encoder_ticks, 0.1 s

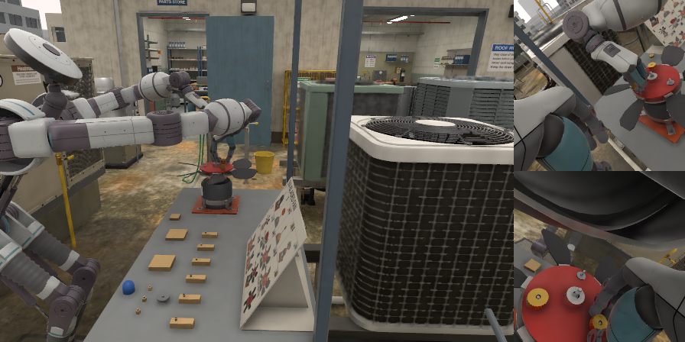R joints 123 -7 -88 40 123 -110 -115, 758 189 212, 0 0 -100, -98 19 0, 17, tips 22 40 153, 34 76 154, 9 78 154. L joints 147 84 -98 115 96 -68 6, 638 414 329, 1 0 -100, -89 46 0, 27, tips 21 -35 153, 34 -81 155, 9 -82 155. Torso joints 378. Base. Camera 752 -1294 637, 10 94 -31, 99 -10 2
3449,1964,1047,2507,3447,793,745,17,22,40,153,34,76,154,9,78,154,3725,2999,929,3356,3146,1279,2111,27,21,-35,153,34,-81,155,9,-82,155,378,0,0,2048

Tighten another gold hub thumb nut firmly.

3441,2038,1064,2612,3475,927,958,0,25,65,144,32,64,150,8,65,149,3726,2998,930,3357,3145,1278,2113,26,22,-35,153,33,-81,155,9,-82,155,378,0,0,2048
